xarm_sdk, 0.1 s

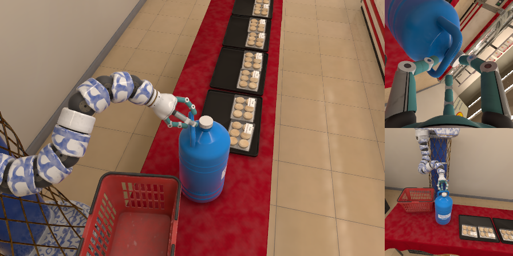R 754 194 428, 73 21 -65, 62 19 76, 47, tips 0 -31 146, 27 15 147, -27 16 146. Camera 910 -528 1194, -14 66 -74, 97 22 2
arm.set_servo_cartesian([754.1, 193.6, 428.0, 130.3, 0.2, 106.4])
arm.set_gripper_position(279)
arm.move_thumb(0.0, -31.2, 146.4)
arm.move_index(27.3, 15.5, 146.6)
arm.move_middle(-27.2, 15.8, 146.4)

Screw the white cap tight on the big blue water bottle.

arm.set_servo_cartesian([750.1, 192.7, 445.8, 134.7, 2.6, 109.6])
arm.set_gripper_position(336)
arm.move_thumb(0.0, -36.2, 146.4)
arm.move_index(31.3, 18.4, 146.6)
arm.move_middle(-31.1, 17.8, 146.4)
